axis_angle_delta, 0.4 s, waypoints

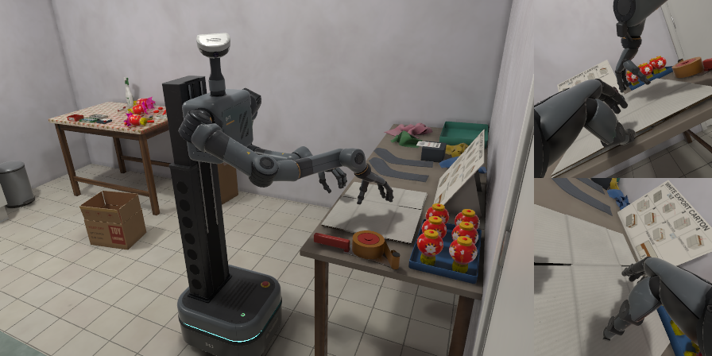R 662 119 79, 2 -4 -100, 72 70 -1, 96, tips 17 -13 122, 29 106 123, 6 107 125, -18 107 121. L 483 187 70, 50 -27 -82, -85 2 -52, 43, tips 17 -17 123, 26 -77 125, 6 -77 125, -15 -78 121. Base. Camera 941 -1330 820, -42 81 -40, 90 44 -5

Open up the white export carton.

right position: 0.6 0.8 -2.2; rotation: 0.49 -0.78 -0.38 0.4; thumb: 0.0 0.0 0.0; index: 0.0 0.0 0.0; middle: 0.0 0.0 0.0; ring: 0.0 0.0 0.0
left position: 0.7 -0.1 -0.9; gripper: 4.5; thumb: 0.0 0.0 0.0; index: 0.0 0.0 0.0; middle: 0.0 0.0 0.0; ring: 0.0 0.0 0.0
base: 0.0 0.0 0.0
